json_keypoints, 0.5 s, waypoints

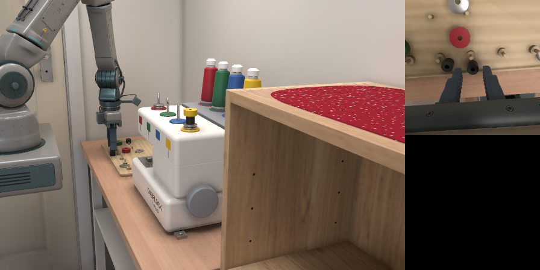R 355 215 746, 0 0 -100, 1 -100 0, 30. Camera 114 -1116 1160, 38 88 -27, 92 -39 2
{"arm": {"points": [355.1, 215.6, 866.4, 355.1, 240.4, 746.4, 355.5, 190.5, 746.4]}}

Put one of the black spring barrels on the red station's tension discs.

{"arm": {"points": [355.0, 215.2, 844.7, 355.2, 239.9, 724.7, 355.6, 190.0, 724.7]}}
